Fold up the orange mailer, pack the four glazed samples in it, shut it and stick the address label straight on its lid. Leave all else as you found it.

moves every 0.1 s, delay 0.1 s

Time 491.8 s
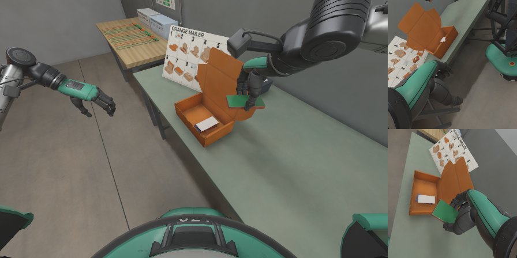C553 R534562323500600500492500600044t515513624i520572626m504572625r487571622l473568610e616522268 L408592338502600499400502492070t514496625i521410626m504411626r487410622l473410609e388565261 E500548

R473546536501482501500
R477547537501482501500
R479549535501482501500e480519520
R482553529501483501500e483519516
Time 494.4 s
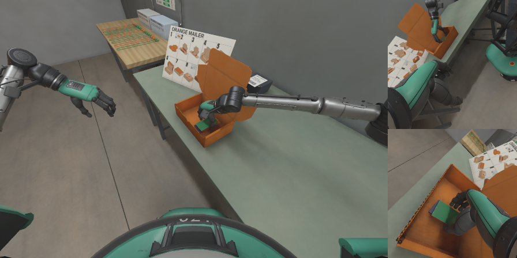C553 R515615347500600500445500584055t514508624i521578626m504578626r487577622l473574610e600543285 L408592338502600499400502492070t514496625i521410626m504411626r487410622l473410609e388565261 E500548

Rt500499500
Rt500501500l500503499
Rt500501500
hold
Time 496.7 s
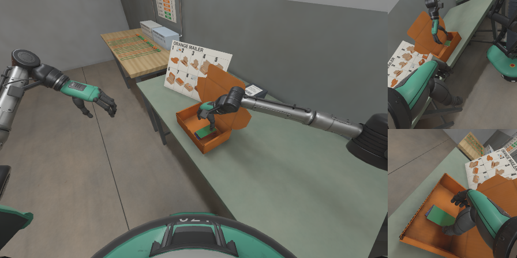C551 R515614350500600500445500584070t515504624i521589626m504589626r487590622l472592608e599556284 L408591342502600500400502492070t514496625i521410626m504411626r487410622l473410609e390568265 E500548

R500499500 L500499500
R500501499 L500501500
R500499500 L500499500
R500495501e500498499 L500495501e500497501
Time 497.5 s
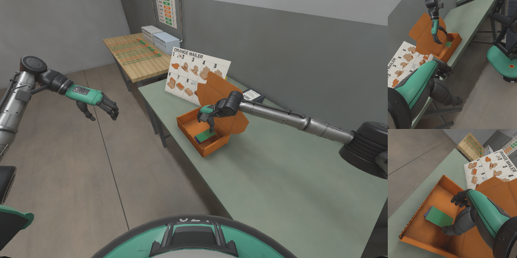C550 R515617351500600500445500584070t515504624i521589626m504589626r487590622l472592608e598559283 L408594343502600499400502491070t514496625i521410626m504411626r487410622l473410609e391568266 E500548

R500495500 L500494500e500495500
R500495500 L500494500e501495500
R500495500e499501497 L500495500e501496500
R500496500e499502497 L500496500e500496500
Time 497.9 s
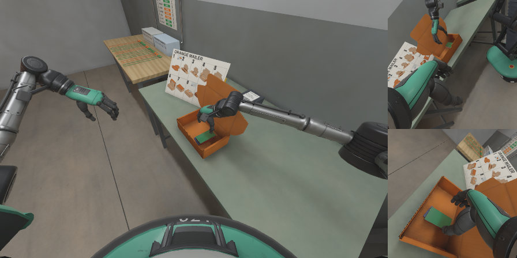C550 R515617352500600500445500584070t515504624i521589626m504589626r487590622l472592608e598559283 L408594343502600499400502491070t514496625i521410626m504411626r487410622l473410609e392568267 E500548

R500497499e500500498 L500496500e500497500
R500496500e500498499 L500496500e500497500
R500497500e500499499 L500497500e501498500
Le501498500
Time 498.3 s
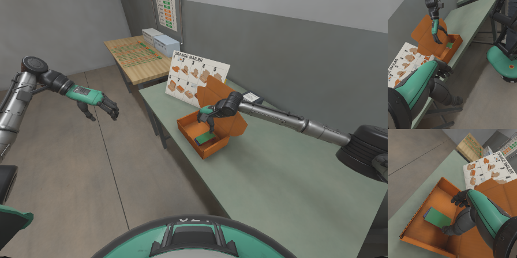C550 R515617352500600500445500584070t515504624i521589626m504589626r487590622l472592608e598561283 L408594344502600499400502491070t514496625i521410626m504411626r487410622l473410609e392568267 E500548

hold
hold
hold
hold
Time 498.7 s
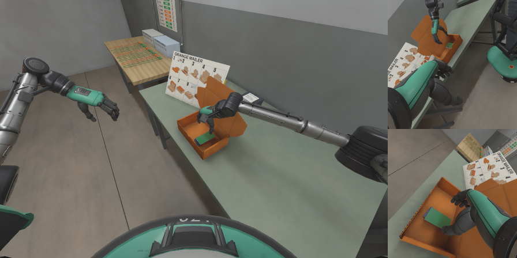C549 R515618352500600500445500584070t515504624i521589626m504589626r487590622l472592608e597561283 L408594344502600499400502491070t514496625i521410626m504411626r487410622l473410609e392568267 E500548

R512497481500501500500
R524495461500502500500
R529495451500502501500
R529495451500502501500
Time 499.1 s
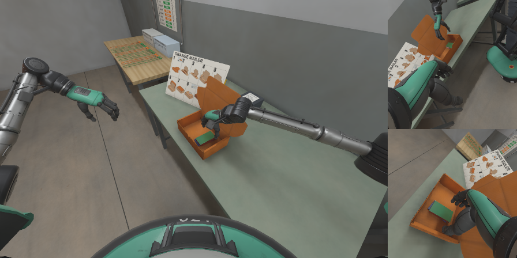C550 R522616342500600501447499585070t515504624i521589626m504589626r487590622l472592608e604560277 L408594344502600499400502491070t514496625i521410626m504411626r487410622l473410609e392568267 E500548

R529496452499503500500
R530496454499503500500
R534496458499505500500
R539495463499509500500
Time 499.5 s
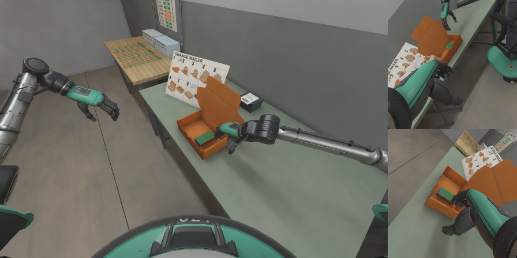C549 R534614322499600501450499587070t515504624i521589626m504589626r487590622l472592608e618555260 L408594344502600499400502491070t514496625i521410626m504411626r487410622l473410609e392568267 E500548

R545495470499513500500
R550496478499517500500
R554496488499521500500
R557496496499524500500
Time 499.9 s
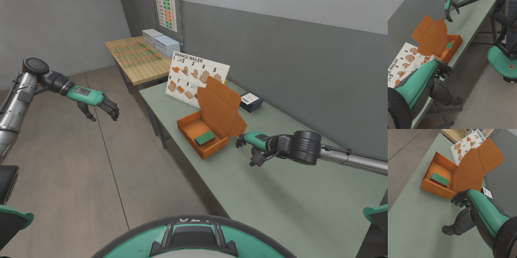C549 R554612311499600501470499595070t515504624i521589626m504589626r487590622l472592608e627541241 L408594344502600499400502491070t514496625i521410626m504411626r487410622l473410609e392568268 E500548

R559496500499525500500 L500500500
R561496501499526500500e499478471
R561495500499528500500e498483473
R561495498499529500500e497484477
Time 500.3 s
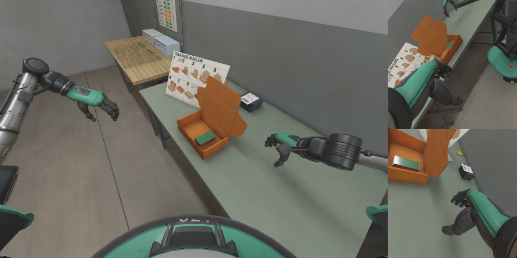C549 R580610310499600500508500600070t515504624i521589626m504589626r487590622l472592608e628528226 L408594344502600499400502491070t514496625i521410626m504411626r487410622l473410609e392568267 E500548

R560495495500530499500
R559494494500531499500
R556493492499531500500
R554493489499531500500
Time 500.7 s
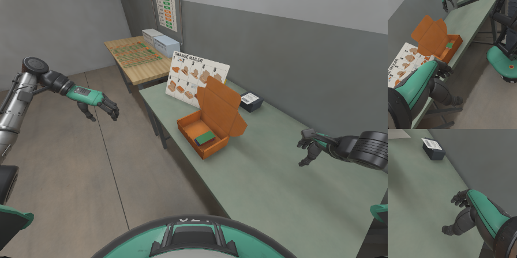C549 R605608308499600501551500586070t515504624i521589626m504589626r487590622l472592608e627522218 L408594344502600499400502491070t514496625i521410626m504411626r487410622l473410609e392568267 E500548

R553493488500531499500
R552493487500531499500
R551493486499530500500
R551493484499530500500
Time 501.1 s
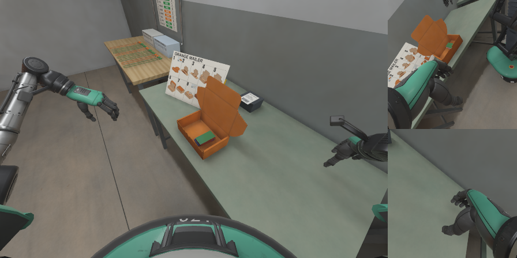C549 R628605302499600501584500554070t515504624i521589626m504589626r487590622l472592608e625519214 L408594344502600499400502491070t514496625i521410626m504411626r487410622l473410609e392568267 E500548

R550493480499531500500
R549494476499531500500
R548494471499531500500e499501494
R547494467499531499500
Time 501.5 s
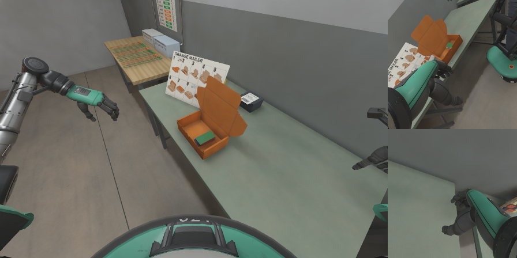C549 R650602293499600500599501511070t515504624i521589626m504589626r487590622l472592608e625518212 L408594344502600499400502491070t514496625i521410626m504411626r487410622l473410609e392568267 E500548

R546494463500530499500
R544495459500530500500
R543495458499530500500
R544495457499530500500
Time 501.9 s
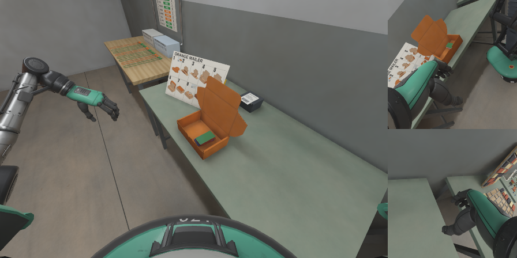C549 R669600276499600501594501465070t515504624i521589626m504589626r487590622l472592608e624518209 L408594344502600499400502491070t514496625i521410626m504411626r487410622l473410609e392568267 E500548

R544495457499530500500
R540495461499528500500
R525497476499517500500
R509499491
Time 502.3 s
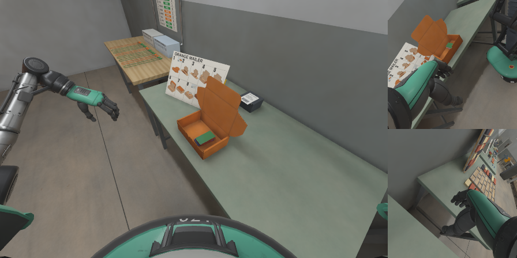C549 R686597259499600500572501430070t515504624i521589626m504589626r487590622l472592608e624518210 L408594344502600499400502491070t514496625i521410626m504411626r487410622l473410609e392568267 E500548

hold
R499499500500500499500
hold
hold
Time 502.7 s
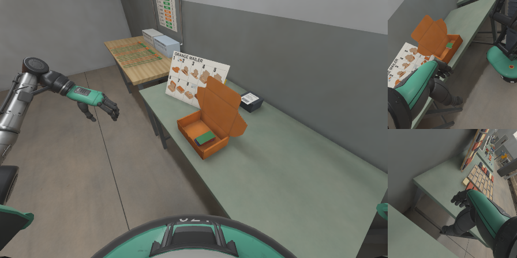C549 R687597258500600500570500429070t515504624i521589626m504589626r487590622l472592608e624518210 L408594344502600499400502491070t514496625i521410626m504411626r487410622l473410609e392568267 E500548

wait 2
B501501501
B506504503
R499499501 B512509506
B518515509
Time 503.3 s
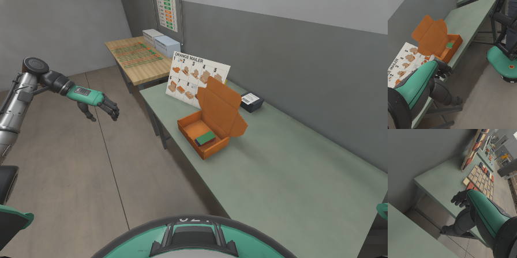C549 R687598258500600501570501429070t515504624i521589626m504589626r487590622l472592608e624518211 L408594344502600499400502491070t514496625i521410626m504411626r487410622l473410609e391568268 E500548

B524520511
B530524514
B534528517
B537531518
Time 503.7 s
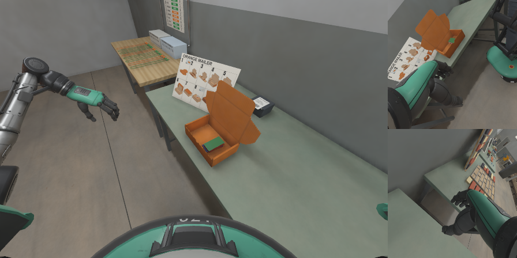C549 R687597258500600500570501429070t515504624i521589626m504589626r487590622l472592608e624518210 L408594344502600499400502491070t514496625i521410626m504411626r487410622l473410609e392568268 E500548

B540533519
B542535521
B543536522
B544536521
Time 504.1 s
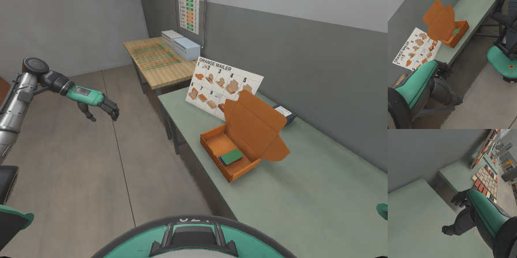C549 R687598258500600500570501429070t515504624i521589626m504589626r487590622l472592608e624518210 L408594344502600499400502491070t514496625i521410626m504411626r487410622l473410609e392568267 E500548

B543535521
B541534520
B538531519
B534528517
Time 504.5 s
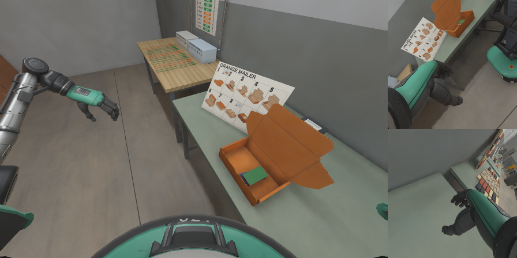C550 R687597258500600500570500429070t515504624i521589626m504589626r487590622l472592608e624518209 L408594343502600499400502491070t514496625i521410626m504411626r487410622l473410609e392568267 E500548

B530525515
B525521512
B520515509
B513510506
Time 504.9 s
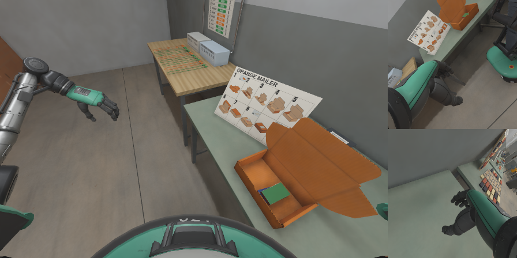C550 R687597258500600500570500429070t515504624i521589626m504589626r487590622l472592608e625518209 L408594343502600499400502491070t514496625i521410626m504411626r487410622l473410609e392568267 E500548

B507506504
B503502502
B504500501
B508500502
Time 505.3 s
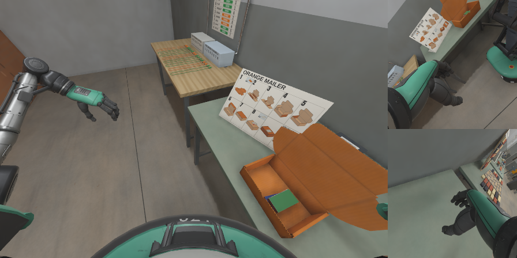C550 R687597258500600500570500429070t515504624i521589626m504589626r487590622l472592608e625518210 L408594344502600499400502491070t514496625i521410626m504411626r487410622l473410609e392568267 E500548

B513501504
B517501505
B520502506
B524502507
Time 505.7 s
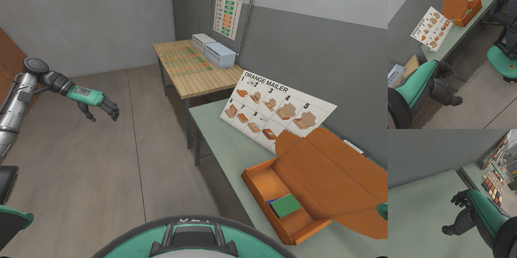C549 R687597258500600500570501429070t515504624i521589626m504589626r487590622l472592608e624518210 L408594344502600499400502491070t514496625i521410626m504411626r487410622l473410609e392568268 E500548

B528502508
B531503510
B534503511
B538503511
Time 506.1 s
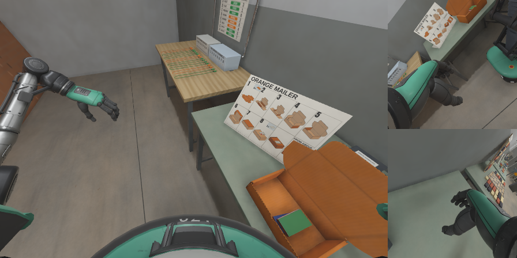C549 R687597258500600500570501429070t515504624i521589626m504589626r487590622l472592608e624518211 L408594344502600499400502491070t514496625i521410626m504411626r487410622l473410609e392568268 E500548

B540504512
B542504513
B544504513
B545504513
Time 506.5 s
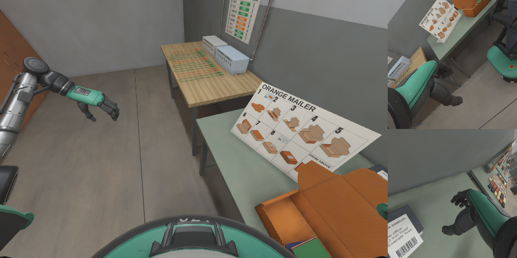C549 R687597258500600500570500429070t515504624i521589626m504589626r487590622l472592608e624518210 L408594344502600499400502491070t514496625i521410626m504411626r487410622l473410609e392568267 E500548

B545504514
B546504515
B547505514
B547504514
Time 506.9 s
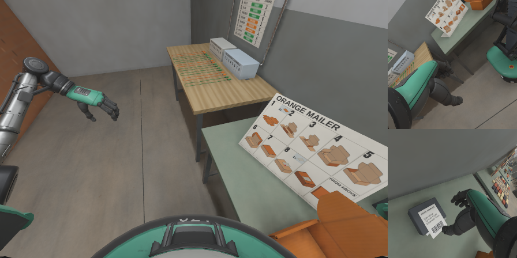C549 R687597258500600500570500429070t515504624i521589626m504589626r487590622l472592608e624518210 L408594344502600499400502491070t514496625i521410626m504411626r487410622l473410609e392568267 E500548

B546504514
B545504514
B543504513
B541504513
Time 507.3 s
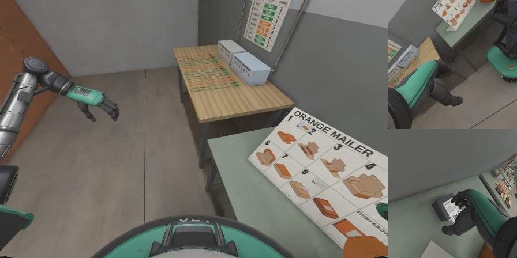C550 R687597258500600500570500429070t515504624i521589626m504589626r487590622l472592608e624518210 L408594344502600499400502491070t514496625i521410626m504411626r487410622l473410609e392568267 E500548

B540504512
B537503511
B534503510
B531503510
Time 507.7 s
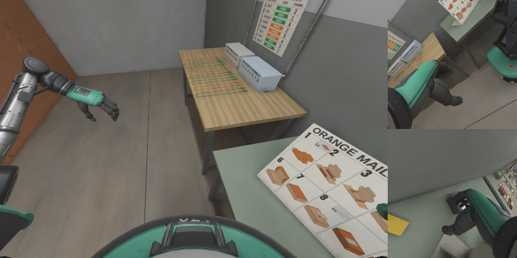C550 R687597258500600500570500429070t515504624i521589626m504589626r487590622l472592608e624518210 L408594344502600499400502491070t514496625i521410626m504411626r487410622l473410609e392568267 E500548

B528502509
B524502507
B520502506
B516501505
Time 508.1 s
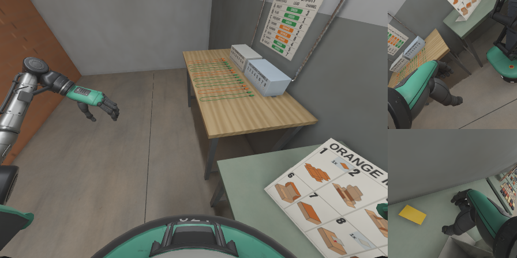C550 R687597258500600500570500429070t515504624i521589626m504589626r487590622l472592608e624518210 L408594344502600499400502491070t514496625i521410626m504411626r487410622l473410609e392568267 E500548

B512501504
B508501502
B504500501
hold
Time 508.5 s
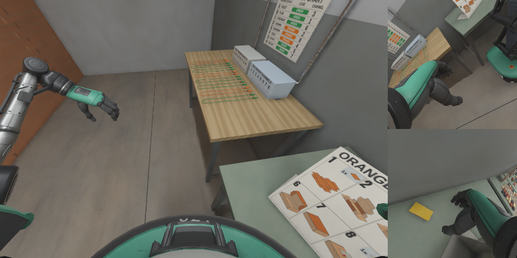C550 R687597258500600500570500429070t515504624i521589626m504589626r487590622l472592608e624518209 L408594343502600499400502491070t514496625i521410626m504411626r487410622l473410609e392568267 E500548

hold
hold
hold
hold
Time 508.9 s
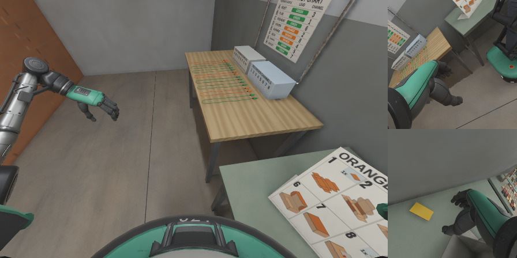C549 R687597258500600500570500429070t515504624i521589626m504589626r487590622l472592608e624518210 L408594344502600499400502491070t514496625i521410626m504411626r487410622l473410609e392568267 E500548

R510515504
R520530506
R523536507500501500500
R522534507
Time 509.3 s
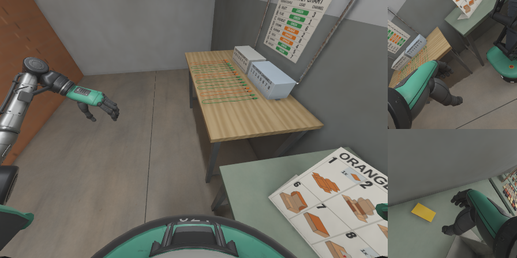C549 R692603259499600500570501429070t515504624i521589626m504589626r487590622l472592608e626522215 L408594344502600499400502491070t514496625i521410626m504411626r487410622l473410609e392568267 E500548

R517531506
R512529504
R508529502
R504529501
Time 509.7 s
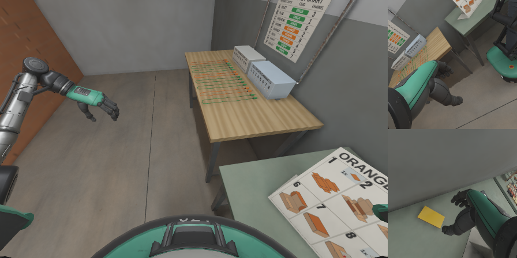C549 R699617261499600500570501428070t515504624i521589626m504589626r487590622l472592608e628530225 L408594344502600499400502491070t514496625i521410626m504411626r487410622l473410609e392568267 E500548

R501530501
R500529500
R500518500
hold
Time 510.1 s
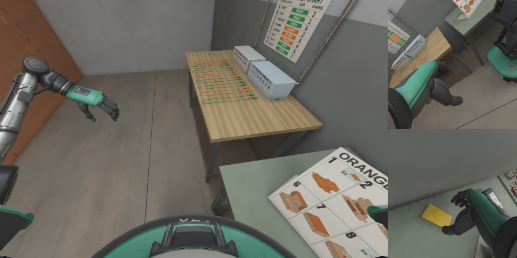C549 R700630262499600500570501429070t515504624i521589626m504589626r487590622l472592608e628536232 L408594344502600499400502491070t514496625i521410626m504411626r487410622l473410609e392568267 E500548

R500499500
hold
R500501500
R500511501
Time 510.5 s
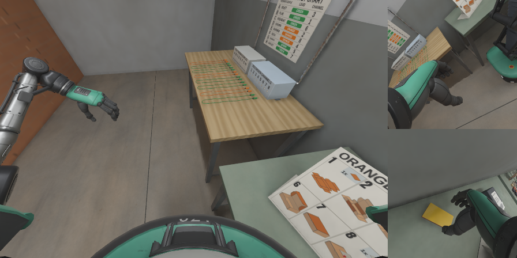C549 R700632262500600500570500428070t515504624i521589626m504589626r487590622l472592608e629537233 L408594344502600499400502491070t514496625i521410626m504411626r487410622l473410609e392568267 E500548

R500520502
R500520502
R500514501
R500511500
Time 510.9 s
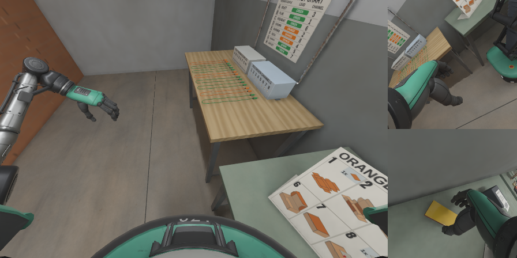C549 R700638262500600500570500429070t515504624i521589626m504589626r487590622l472592608e628541236 L408594344502600499400502491070t514496625i521410626m504411626r487410622l473410609e392568267 E500548

R500510500
R500510500
R500509500
R500506500
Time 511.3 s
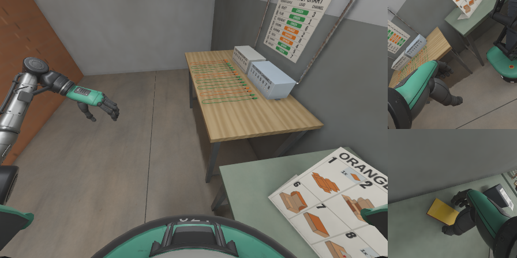C549 R700643262500600500570500429070t515504624i521589626m504589626r487590622l472592608e627544239 L408594344502600499400502491070t514496625i521410626m504411626r487410622l473410609e392568267 E500548

R499503501500500500500
hold
hold
Rt500503500i500499499m500497500r500498500l500495501
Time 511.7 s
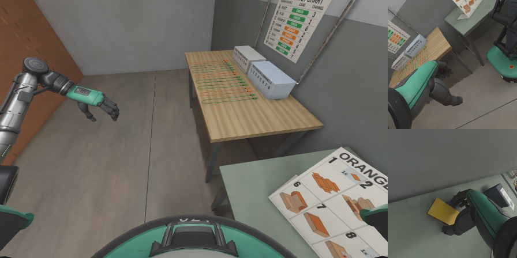C549 R701644262501600499570499428070t515504624i521589626m504589625r487590622l472592608e627545240 L408594344502600499400502491070t514496625i521410626m504411626r487410622l473410609e392568267 E500548

Rt500505500i500497500m500495500r500496500l500493501
Rt500505500i500496500r500496500l500494500
Rt500505500i500494500m500495501r500495500l500495500
Rt500504500i500495500m500495501r500495500l500495500
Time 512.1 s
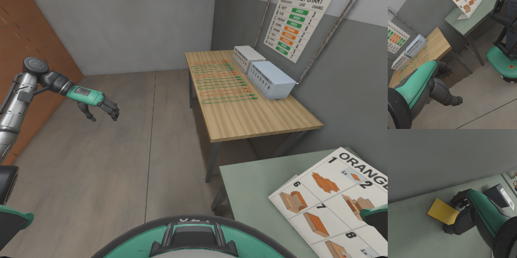C549 R701644262501600499570499428064t515508624i521587625m504587625r487586622l473584609e627545240 L408594344502600499400502491070t514496625i521410626m504411626r487410622l473410609e392568267 E500548

Rt500499500i500495500m500495500r500495500l500495500
Ri500495500m500495500r500495500l500495500
Ri500495500m500495500r500495500l500495500
Rm500495500r500495500l500495500
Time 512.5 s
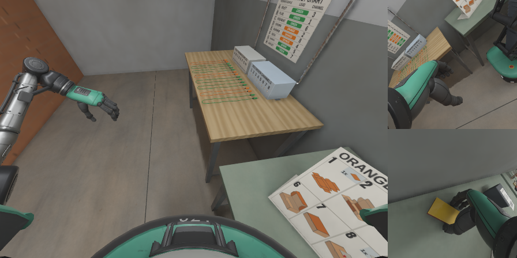C549 R701644262501600499570499428060t515508624i521582625m504584625r487580622l473578609e627545240 L408594344502600499400502491070t514496625i521410626m504411626r487410622l473410609e392568267 E500548

Ri500495500m500495500r500494500l500495500
Ri500495500m500495500r500494500l500495500
Rm500495500r500494500l500495500
Ri500495500m500495500r500494500l500495500
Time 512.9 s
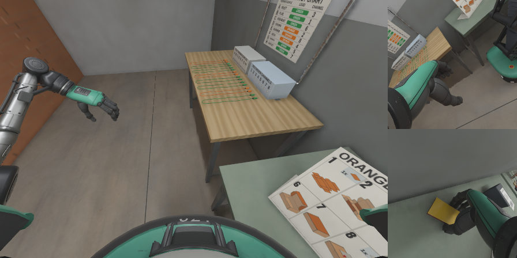C549 R701644262501600500570499428057t515508624i521580625m504578625r487573622l473571609e627545240 L408594344502600499400502491070t514496625i521410626m504411626r487410622l473410609e392568267 E500548

Ri500495500m500496500r500494500l500495500
Rm500496500r500499499l500495500
Ri500495500m500496500l500495500
Rm500496500l500495500
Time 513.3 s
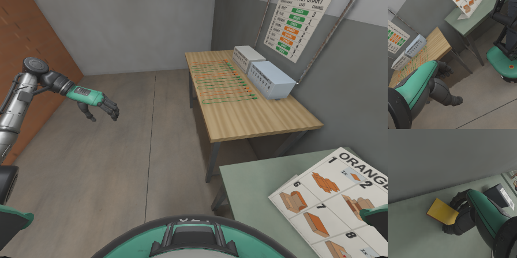C549 R701644262501600500570499428054t515507624i521580626m504572625r487569622l473565609e627545240 L408594344502600499400502491070t514496625i521410626m504411626r487410622l473410609e392568267 E500548

Rm500496500l500495500
Ri500499500m500496500l500495500
Rt500508500i500497500m500499500l500510500
Rt501519499i500491499m500497499r501499500
